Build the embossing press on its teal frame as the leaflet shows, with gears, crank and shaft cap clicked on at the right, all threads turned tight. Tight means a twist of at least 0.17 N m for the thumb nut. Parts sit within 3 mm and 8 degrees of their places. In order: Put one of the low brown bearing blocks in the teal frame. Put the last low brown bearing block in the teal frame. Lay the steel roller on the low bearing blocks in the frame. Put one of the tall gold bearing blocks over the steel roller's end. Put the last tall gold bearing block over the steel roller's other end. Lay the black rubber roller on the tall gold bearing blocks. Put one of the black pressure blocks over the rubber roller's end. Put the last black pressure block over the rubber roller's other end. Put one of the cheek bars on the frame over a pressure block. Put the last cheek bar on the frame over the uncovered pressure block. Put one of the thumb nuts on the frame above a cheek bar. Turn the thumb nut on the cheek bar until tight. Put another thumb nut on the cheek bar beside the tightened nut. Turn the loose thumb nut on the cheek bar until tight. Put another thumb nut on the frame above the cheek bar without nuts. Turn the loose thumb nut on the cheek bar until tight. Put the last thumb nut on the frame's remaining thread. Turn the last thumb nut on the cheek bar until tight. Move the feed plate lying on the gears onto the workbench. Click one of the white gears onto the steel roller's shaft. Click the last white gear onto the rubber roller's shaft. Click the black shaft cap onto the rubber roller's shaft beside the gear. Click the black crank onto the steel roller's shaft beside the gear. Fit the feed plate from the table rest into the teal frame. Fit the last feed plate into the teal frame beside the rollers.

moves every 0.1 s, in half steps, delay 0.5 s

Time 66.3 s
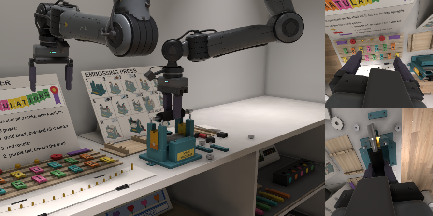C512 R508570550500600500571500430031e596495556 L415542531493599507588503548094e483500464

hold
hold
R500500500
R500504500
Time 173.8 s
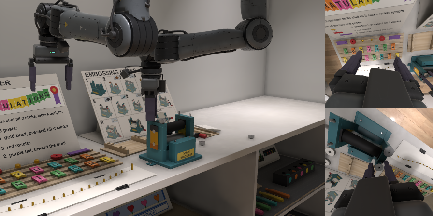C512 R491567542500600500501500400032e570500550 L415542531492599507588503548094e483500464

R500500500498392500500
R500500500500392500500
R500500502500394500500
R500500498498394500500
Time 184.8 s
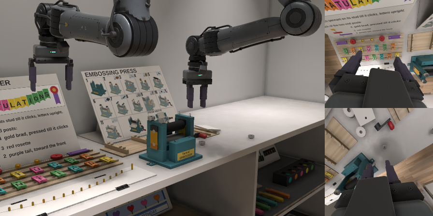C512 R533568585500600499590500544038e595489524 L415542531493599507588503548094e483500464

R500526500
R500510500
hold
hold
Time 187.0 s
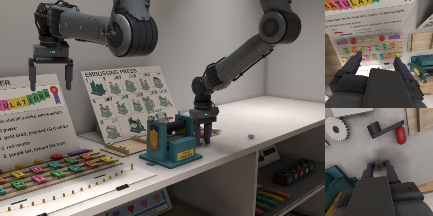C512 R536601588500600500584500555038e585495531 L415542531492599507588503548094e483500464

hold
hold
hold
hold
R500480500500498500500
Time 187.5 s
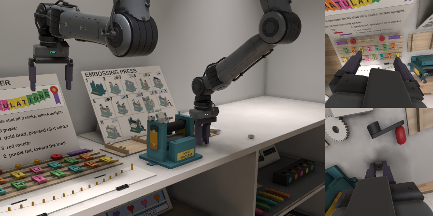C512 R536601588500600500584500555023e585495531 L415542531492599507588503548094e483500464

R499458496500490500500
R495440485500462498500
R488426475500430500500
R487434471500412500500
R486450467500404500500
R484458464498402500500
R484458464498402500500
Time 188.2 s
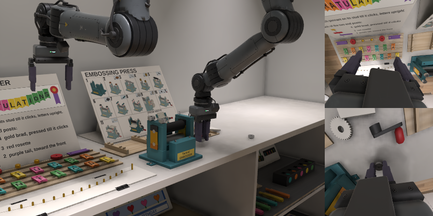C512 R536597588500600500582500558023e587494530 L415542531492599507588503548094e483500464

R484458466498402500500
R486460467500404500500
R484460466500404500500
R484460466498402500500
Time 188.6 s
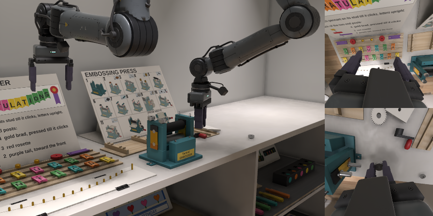C512 R533581580500600501523499597023e605489539 L415542531493599507588503548094e483500464

R484460466498402500500
R484460464498402500500
R486458465500404500500
R484460466500404500500
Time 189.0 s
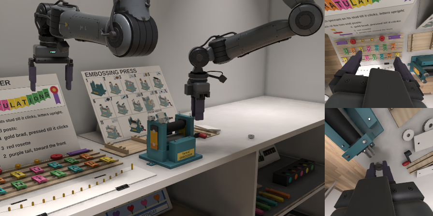C512 R530572572500600501451499587023e610488550 L415542531492599507588503548094e483500464

R484468468500404498500
R484480466498412498500e466512453
R486506475498434500500e488508520
R493532484500460500500e501508592
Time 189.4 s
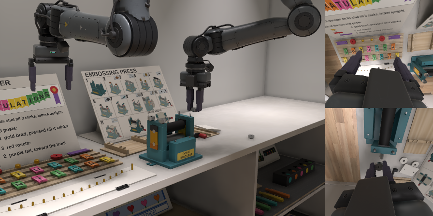C512 R526563565500600500404500529023e608489551 L415542531492599507588503548094e483500464

R500534498500482500500e502504594
R502524500498496500500e503498560
R500512498
R502506500
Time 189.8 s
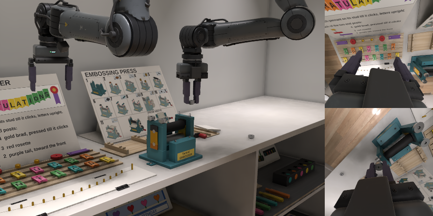C512 R523557557500600500408500461023e602492546 L415542531492599507588503548094e483500464

hold
hold
hold
hold
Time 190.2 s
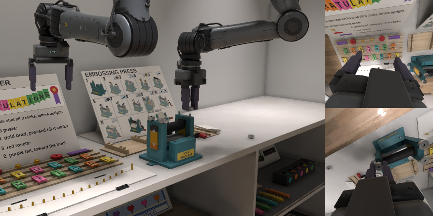C512 R522563556500600500414501449023e602492561 L415542531492599507588503548094e483500464

R500504502
R500508502
R502508502
R502508500
R500510500
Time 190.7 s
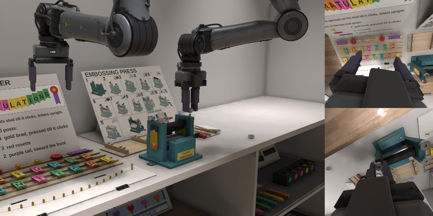C512 R523563556500600500414500449023e602492562 L415542531492599507588503548094e483500464

R500508502
R502504500
hold
R502502502502500500500
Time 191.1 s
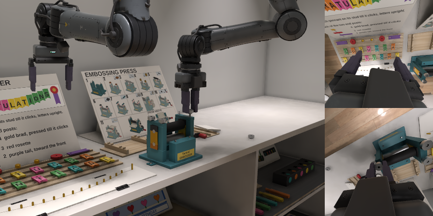C512 R523565557500600500414500449023e602491566 L415542531492599507588503548094e483500464

hold
hold
R502502500500528500500
R502502500500558500500
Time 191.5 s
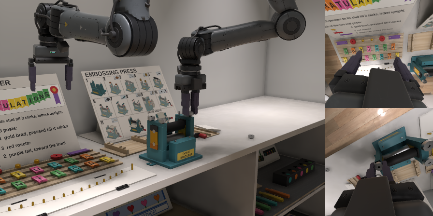C512 R522566557500600500414500450023e602491568 L415542531492599507588503548094e483500464

R502502500500584500500
R502502500500602500500
R502502500500610500500
R502502500500612500500
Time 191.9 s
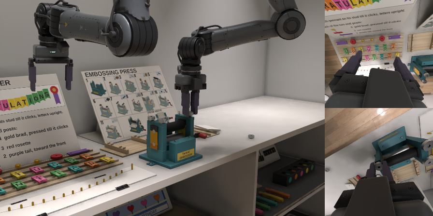C512 R522566557500600500412500452023e603490569 L415542531492599507588503548094e483500464

R500502498498612500500
R500502498498612500500
R500502498500612500500
R500502498500612500500
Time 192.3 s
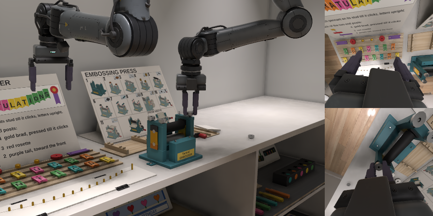C512 R522566557500600501402500518023e607489562 L415542531493599507588503548094e483500464

R500502498500612500500
R498502500500612500500
R498502500500612500500
R498502500500612502500
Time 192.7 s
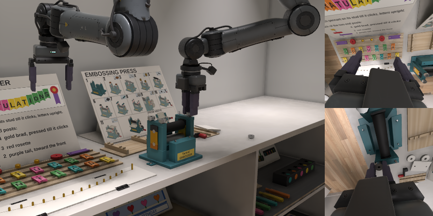C512 R523566557500600501449500586022e610488556 L415542531493599507588503548094e483500464

R498502500500610502500
R498502500500610500500
R498502500500612500500
R498502502500612500500
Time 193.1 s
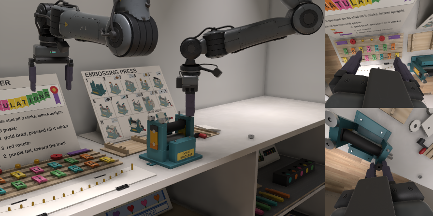C512 R523566556501600500531500595022e609488552 L415542531493599507588503548094e483500464

R498502502500612500500
R498502502500612500500
R498502502500612502500
R498502502500612502500
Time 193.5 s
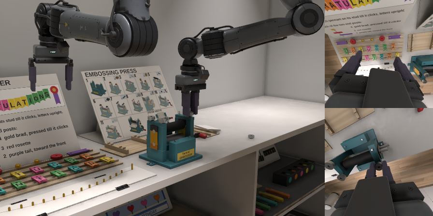C512 R523566556500600500592500540022e607489547 L415542531493599507588503548094e483500464

R498502502500612500500
R500502502500610500500
R500502502500610500500e440480401
R500502502500608500500e458484435
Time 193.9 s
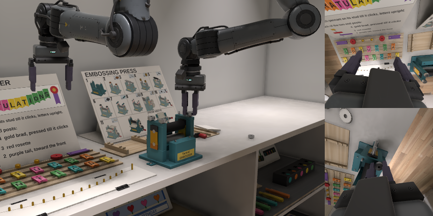C512 R522566556500600499590500457022e601491537 L415542531492599507588503548094e483500464

R500502502502594500500e481490470
R502502502500572500510e492494488
R502502502500540500509
hold
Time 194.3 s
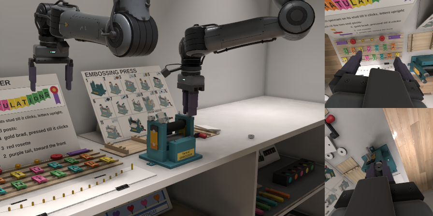C512 R522566556500600499528500404022e589489518 L415542531492599507588503548094e483500464

hold
R500500500500498500500
R498500498500474500500e517508526
R498500500500444500500
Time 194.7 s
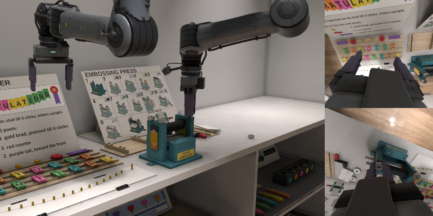C512 R522566557499600500466499406022e586487514 L415542531492599507588503548094e483500464

R502500500500418500500
R500498500500400500500e553516585
R500500500500392500500
R500500500500392500500
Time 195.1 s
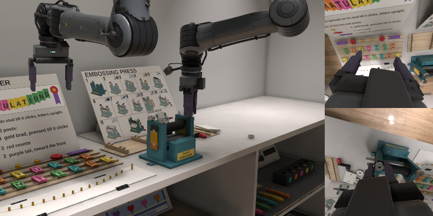C512 R522566557499600500467500405031e588488516 L415542531492599507588503548094e483500464

R498498498498392500500
R500498500498392500500
R500498502500392500500
R498500498500394502500
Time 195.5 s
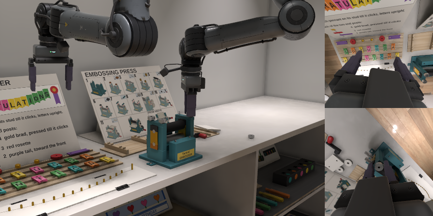C512 R522566557500600500533500406031e598491533 L415542531493599507588503548094e483500464

R498500500498394502500
R500500498498392500500
R500498500500392500500
R500500500500394500500
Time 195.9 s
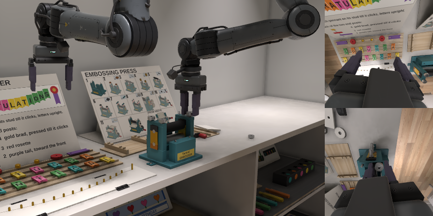C512 R523566557501600500588500453031e604491543 L415542531492599507588503548094e483500464

R498500500498394500500
R498500500498392500500
R500500498498392500500
R502500500500392500500
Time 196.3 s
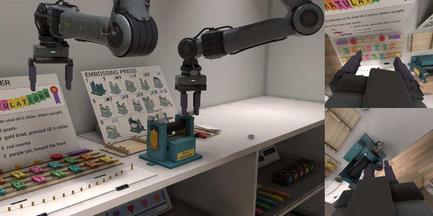C512 R523566557500600500590499544031e609489551 L415542531492599507588503548094e483500464

R500500500500392500500
R498500502500394500500
R498500500498394500500
R500500498498392500500
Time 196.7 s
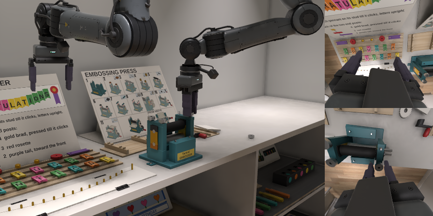C512 R522566557500600500527500596031e610488554 L415542531492599507588503548094e483500464

R500500498498392500500
R500502500500392500500e478508539
R500502500500392500500
R500500502500392500500
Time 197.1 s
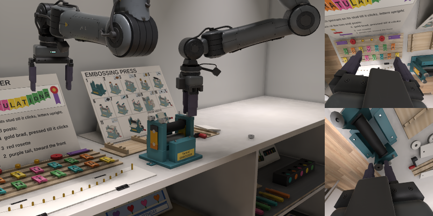C512 R522566557500600501447499585031e608489559 L415542531492599507588503548094e483500464

R500500498498394500500
R500500500498394498500
R500500500500392498500
R500502500500392500500
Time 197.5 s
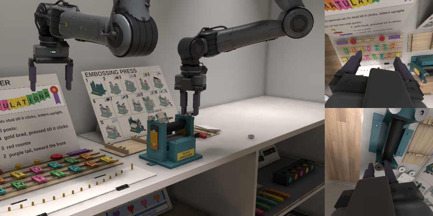C512 R522566557500600501401500516031e604490567 L415542531492599507588503548094e483500464

R502502500498394500500
R500500498498396500500
R500500498500410500500
R502500500500432500500
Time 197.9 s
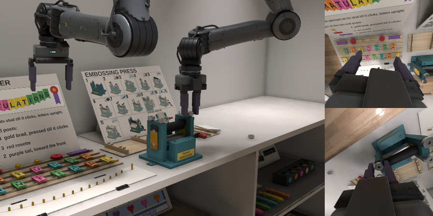C512 R522566557500600500416500446031e599491576 L415542531492599507588503548094e483500464

R500500500498464500500
hold
R500500500500500500500
hold
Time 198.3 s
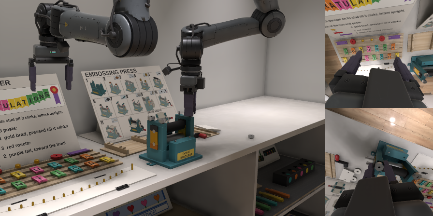C512 R522566556500600500492500400031e589487594 L415542531492599507588503548094e483500464

R500500500500500500487
hold
hold
hold
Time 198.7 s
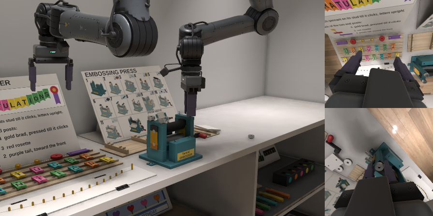C512 R522566557500600500515500401031e587486597 L415542531492599507588503548094e483500464

hold
hold
R500500500500504500493
R500500500500528500504e512506480
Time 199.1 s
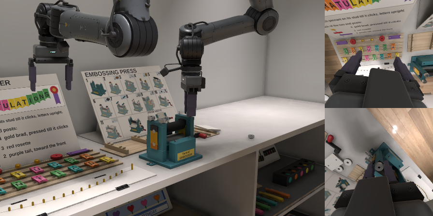C512 R523566557500600500515500401025e587486597 L415542531492599507588503548094e483500464

R500500500500556500500
R500500500500582500500
R500500500500600500500
R500500500500608500500e535516433
R500500500500608500500
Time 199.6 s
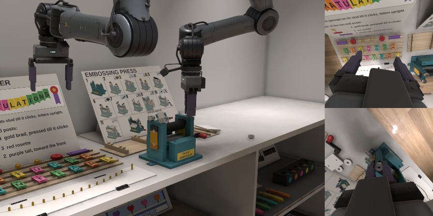C512 R523566556500600500511500401024e589487595 L415542531492599507588503548094e483500464

R500500500500608500500
R500500500500608500500
R500500500500608500500
R500500500500608500500
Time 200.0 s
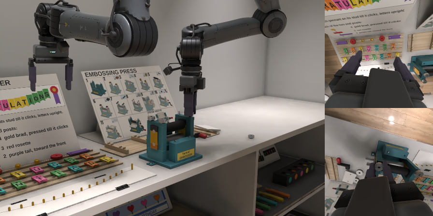C512 R523566556500600500447500415024e595490584 L415542531493599507588503548094e483500464

R500500500500608500500
R500500500500608500500
R500500500500608500500
R500500500500608500500
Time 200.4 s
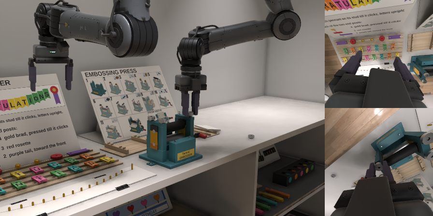C512 R522566556500600500401500483024e602491569 L415542531493599507588503548094e483500464

R500500500500608500500
R500500500500608500500
R500500500500608500500
R500500500500608500500
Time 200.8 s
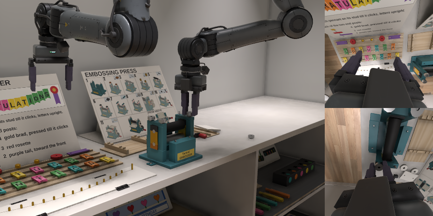C512 R522566556500600500416500554024e606490562 L415542531493599507588503548094e483500464

R500500500500608500500
R500500500500606500500
R500500500500606500500
R500500500500608500500
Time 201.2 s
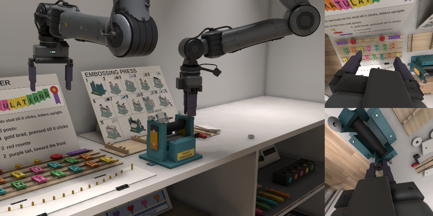C512 R522566556500600500494500600024e610488555 L415542531493599507588503548094e483500464

R500500500500608500500
R500500500500608500500
R500500500500606500500
R500500500500608500500
